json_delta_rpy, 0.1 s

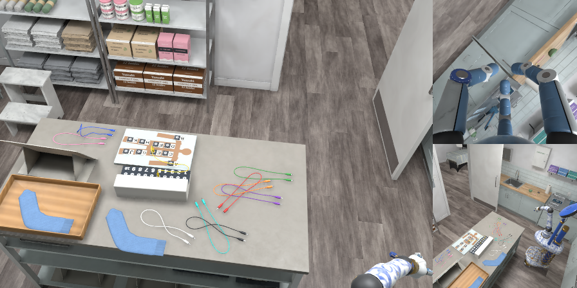R 448 -402 212, 37 -62 -69, 32 -62 72, 24, tips 0 -20 147, 18 10 147, -18 10 147. Base. Camera -357 368 1796, 64 10 -76, 16 -99 1

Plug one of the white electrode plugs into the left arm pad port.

{"base": {"forward": 2.0, "left": 9.2, "turn_left": 0.0}}
